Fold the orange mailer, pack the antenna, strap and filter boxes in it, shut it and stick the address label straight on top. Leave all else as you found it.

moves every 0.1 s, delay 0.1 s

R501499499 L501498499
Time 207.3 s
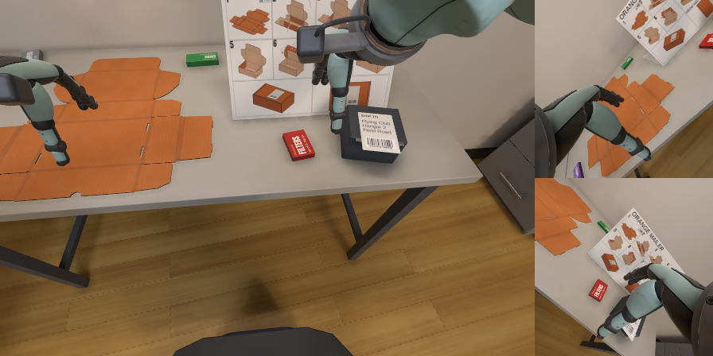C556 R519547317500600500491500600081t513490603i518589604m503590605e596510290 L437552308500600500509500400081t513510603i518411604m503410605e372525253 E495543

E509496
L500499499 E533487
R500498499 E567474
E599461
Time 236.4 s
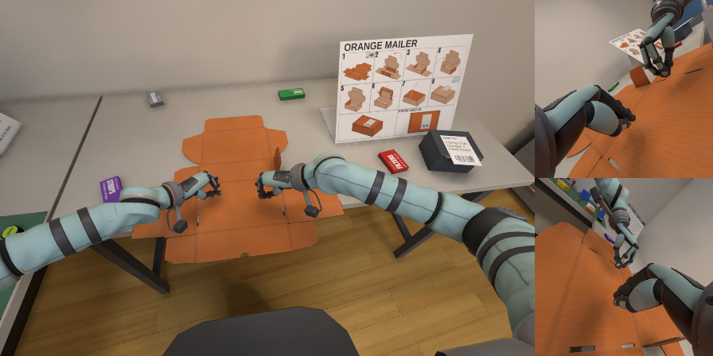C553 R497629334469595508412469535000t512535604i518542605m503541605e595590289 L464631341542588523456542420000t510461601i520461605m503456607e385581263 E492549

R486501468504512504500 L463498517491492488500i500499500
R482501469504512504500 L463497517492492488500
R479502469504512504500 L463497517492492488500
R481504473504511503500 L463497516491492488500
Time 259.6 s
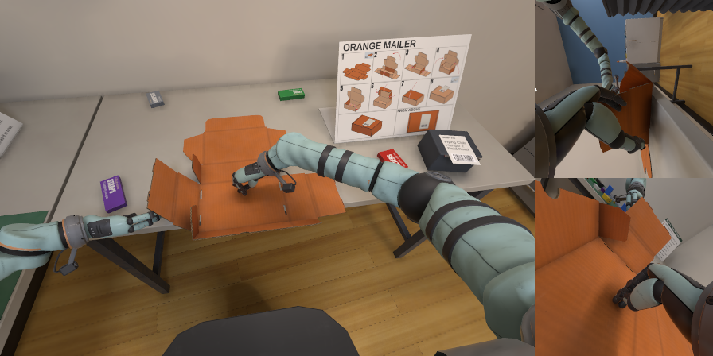C553 R482638345483598499402483496000t511549597i517532602m504533599e569584306 L428622318533564570407535512063t512498604i518423605m503423605e366566234 E492549

Rt499488506i503510502 L513492510488509490500m500499500
Rt499488507m497510505 L514492509488508491500
Rt499488507i504510501m497510504 L516492508489507492500
Rt498487507 L521492506490503494500
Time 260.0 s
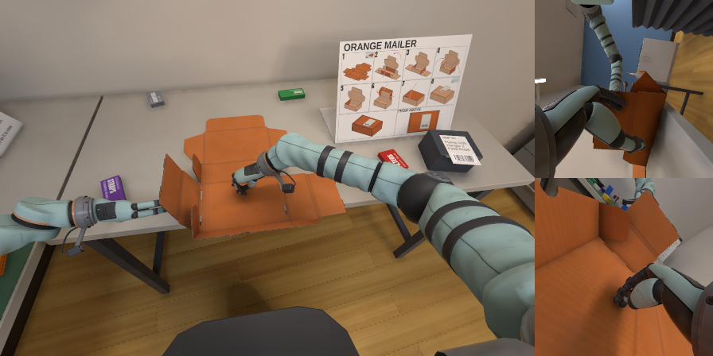C553 R482639344483598499402483496000t511550598i517532599m504534599e569584306 L434619321551569552415550516063t512498604i518423605m503423606e368565245 E492549

L526492502490498496500
Rt500492504i503506504m498506505 L520493490493493500500
Rt501502498i502499501m499502503 L507495475498489504500
Rt503511491i500493498m499499501 L499497467500488506500m500500499
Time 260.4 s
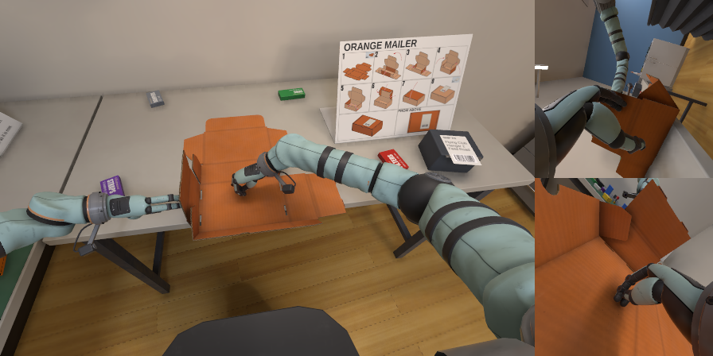C553 R482639344482598499402482496000t511551599i518534598m504536598e569584305 L442617318550573546416555505062t512498604i518424605m503423606e369564247 E492549

Ri500495500 L499498468500487507500m500501500
Rt503508494i500495499m500499501 L507496478497487505500
Rt504506496i500494499m500499502 L518494491492487503500
Rt504507496 L524493499489487502500
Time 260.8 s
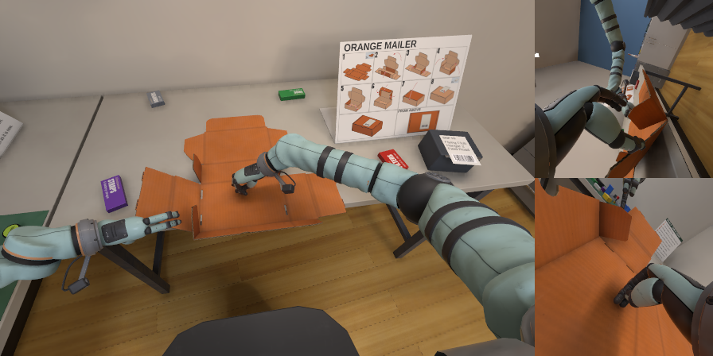C553 R482639344483598499402483496000t510554596i517530598m504534599e569584306 L444616308534578552413547486062t512498604i518423605m503423605e365559236 E492549

Ri500494498 L525493502488487501500
Rt504508495 L524493502488487500500
Rt504504497i500496499m500501501 L524493501489487501500
Rt503497501i501502502m499503503 L525493501489486501500
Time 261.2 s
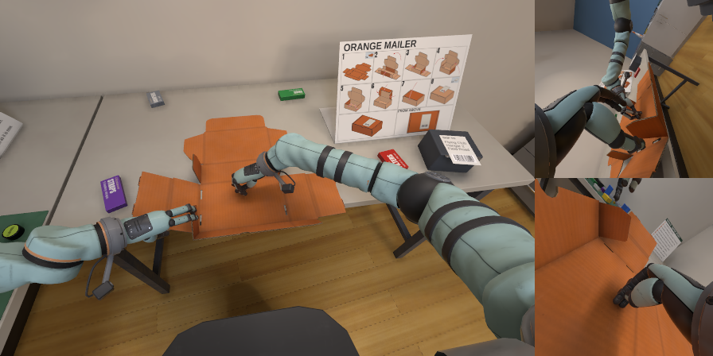C553 R482639344483598499402483496000t511554596i516530599m504534600e569584306 L454614307524587543418542461062t512498604i518423605m503424606e366556244 E492549

Rt501490504i502507504m499506503 L525493502488486501500
Rt500484507i502511506m498508505 L524494503489486501500
Ri503511506 L522495504491486501500
Ri503511505m498508504 L520496505492485500500
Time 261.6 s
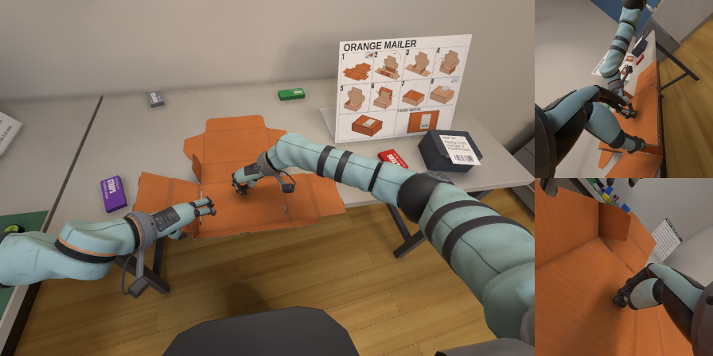C553 R482638344483598499402483496000t511551596i517531600m504534600e569584306 L464611307514594532428532438062t512498604i518423605m503424606e371559257 E492549

Rt499486507i503511503 L519499506493484499500
Rt499486508i504510503 L518500507494484499500
Ri504510502 L516501508495484500500
Rt498486508i504510503m498508504 L516501508495483500500e528520522
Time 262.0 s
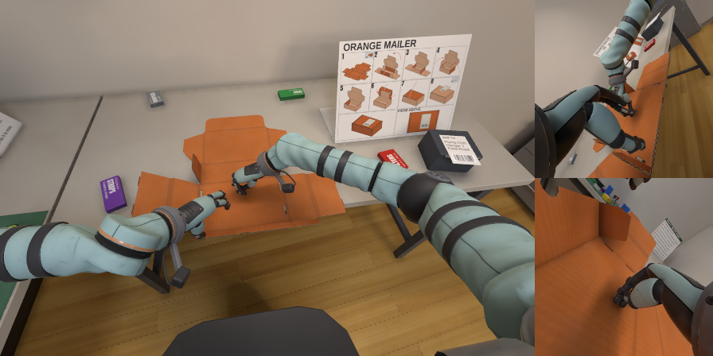C553 R482639344483598499402483496000t511551598i517532599m504534599e569584306 L473612310508597523448524418062t512498604i518423605m503424606e383572270 E492549

Ri505510503 L517501508496483499500
L516502509496483499500
Rt499489504i503506503m498506504 L515502509496482500500
Rt501499499i501499501m499503503 L515502508496482500500
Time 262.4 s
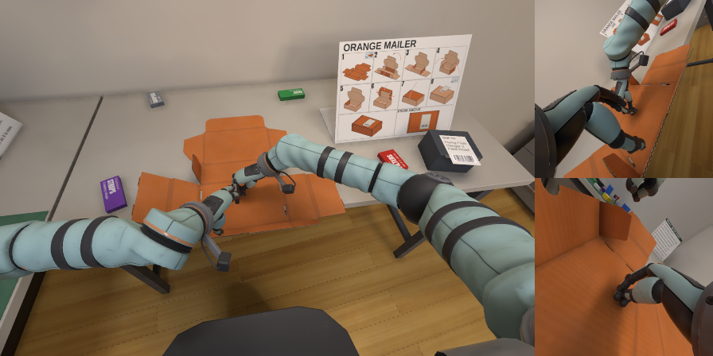C553 R482639344482598500402482496000t511552600i519536599m504535599e569584306 L478613313505598519469519407062t512498604i518423605m503424606e393578275 E492549

Rt503509493i500493499m499500502 L516502508496483499500
Rt503511491i499492499m500499502 L512501506497488500500
Rt503509493i500492498 L505500503499494500500
Ri500492497m500499501
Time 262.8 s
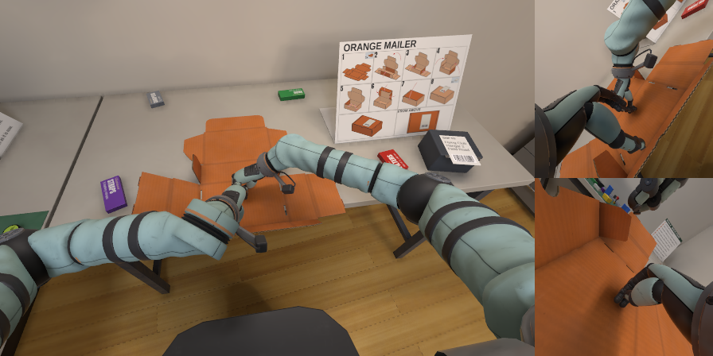C553 R482639344482598499402482496000t510553597i516532599m504534599e569584306 L484614316502599514489514402062t512498604i518423605m503424606e407587280 E492549

hold
Rt505510494
hold
Rt504507497i500495498m500501502 L501503499t501502501i500497500m500497500e500499501
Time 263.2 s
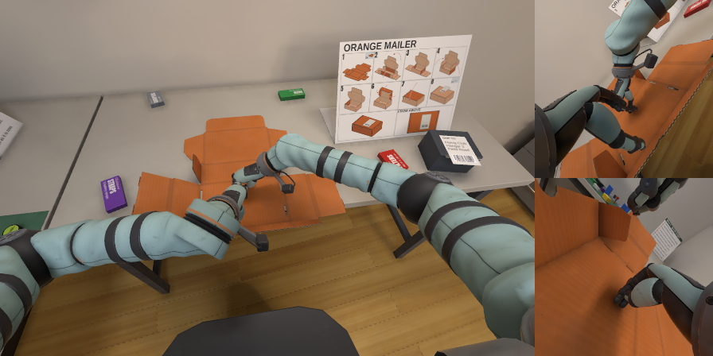C553 R482639344482598499402482496000t510552597i516531599m504533599e569584306 L484614316502599514490514402062t512498604i518423605m503424606e408588280 E492549

Rt502500502i501500500m499503503 L503518494499496500500t501504501i500496500m500496500e505509496
Rt501493505i502504501m499506503 L504531491498493500500e509517490
Rt500486506i503508502m498508504 L503533497e505512492
Ri503509503 L500529506e500503497
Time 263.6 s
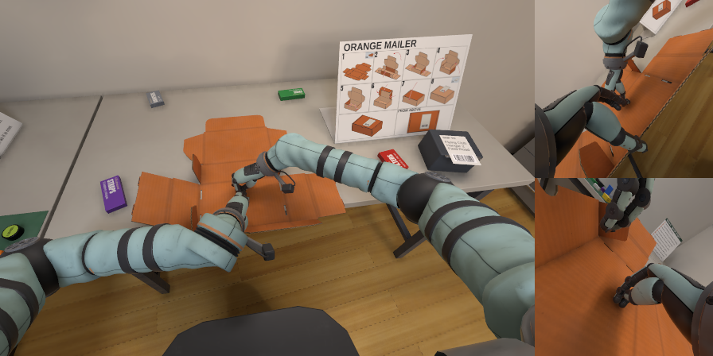C553 R482639344482598499402482496000t511551600i517532599m504534599e569584306 L485623314501599513496513401070t513502605i518420605m503420606e409591277 E492549

Rt499488505 L497522514e498497502
Rt500494504i502503503m499505505 L496516519500500500500e499493505
Rt502504498i500497501m499501503 L497513521e500493506
Rt503507495i500494499m500500502 L497513518t499499499e501495504
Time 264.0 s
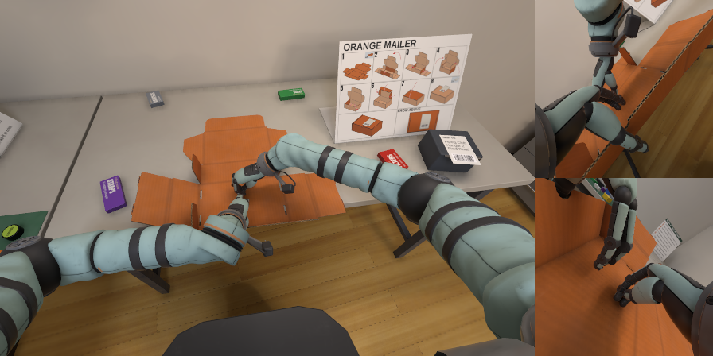C553 R482639344482598500402482496000t511551600i518534599m504535599e569584306 L484633320501599513497513401071t514503605i518420605m503420606e409591278 E492549

Rt501496501i500502503m499504504 L497515512500500500500e500498501
Rt504509493i499493498m500499501 L498514505t498499499e501501499
Rt505511492i500491496 L499514502e501503498
Rt505508494i500493497m500500501 L500513501e501504498
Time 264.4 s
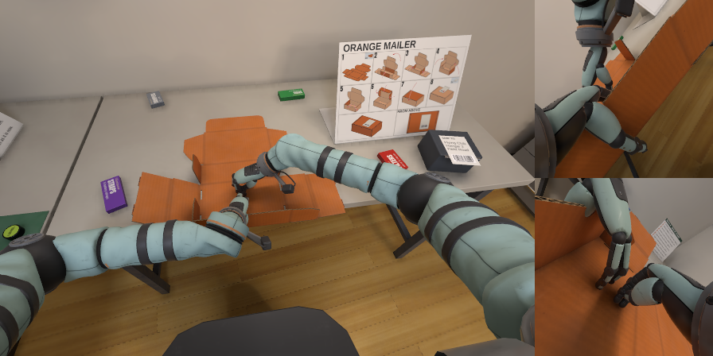C553 R482639345482598499402482496000t510552598i517532600m504534600e569584306 L484639325501599513497513401070t513502604i518420605m503420605e410590279 E492549

Rt505506496i499494498 L500511500e501503499
Rt506510493i499492496m500499500 Lm501499502
Rt504507495i500495497m500500501
Rt503499500i501500500m499503502 Lt500500501
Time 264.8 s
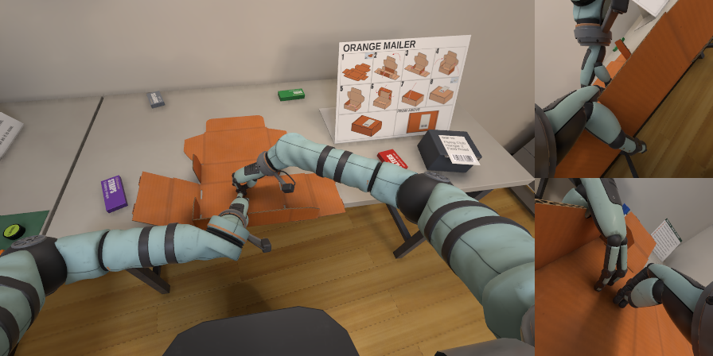C553 R482639345482598499402482496000t510552597i517531600m504533600e568584307 L484640325500599516497516401070t512502604i518419605m503419603e410591279 E492549

Rt502492503i501505503m499506503 Li499501500m501499503
R506506499500500500500t501486506i502510505m499508504 L500509501
R521494499502500501500
R535480498504500503500t500487506i502508503m498508504 Lt501499500m501499504
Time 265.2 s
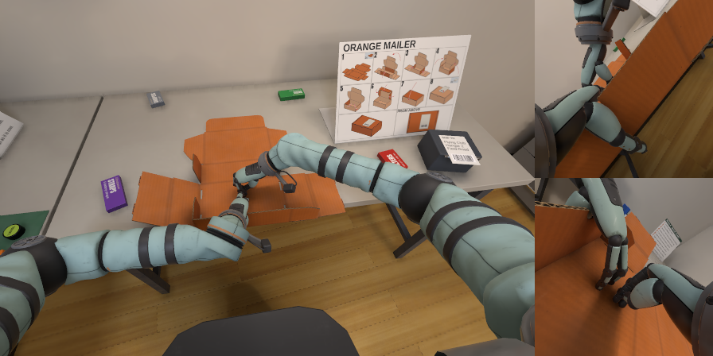C553 R484638345482598500402482496000t512550597i518535603m504534600e570584307 L484639325500599516497516401070t512502605i518419605m503420604e410591279 E492549

R541469495505502505500t499487507i502505501
R542468491505503505500t498486507i502505500e552484484
R542470487507503506500i503506501m498507503
R542471484507504506500t498486506i503506501m498507503 Lm502497504
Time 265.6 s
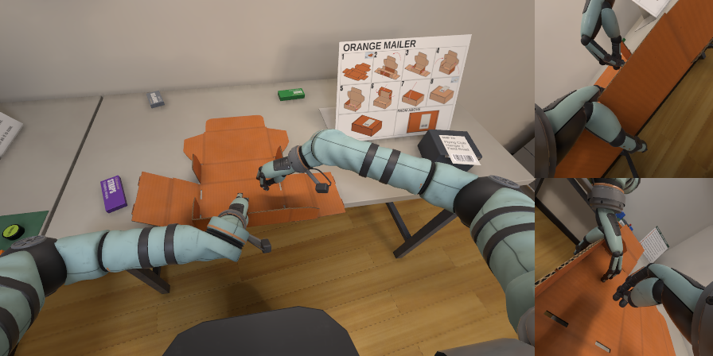C553 R501626342476597510403476497000t511550599i518537602m503535601e589580301 L483639325500599517497517401069t513501605i517420605m503421605e410591278 E492549

R542472483507504506500
R541475481507504506500
R537481474507505506500m499504502 Lt500501500m502496503
R533488468508505506500
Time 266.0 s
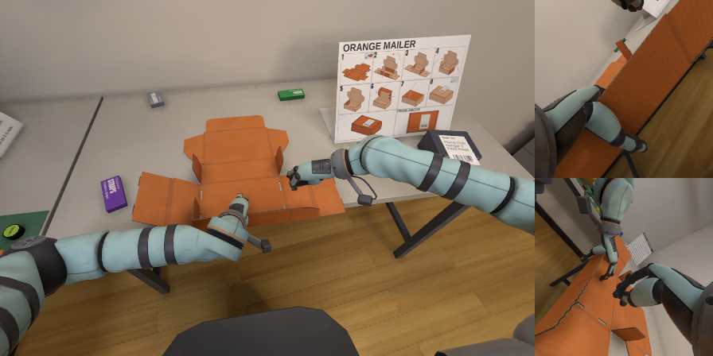C553 R519615334469592523405468500000t512546601i521540602m503538602e610573287 L483639325500599517497517402069t513501605i517420605m503420606e410591279 E492549

R527499463508505505500 Li501500500m502496502
R520510462507505504500m500504502
R511524470505504503500 Lm502496502
R504535482503503502500
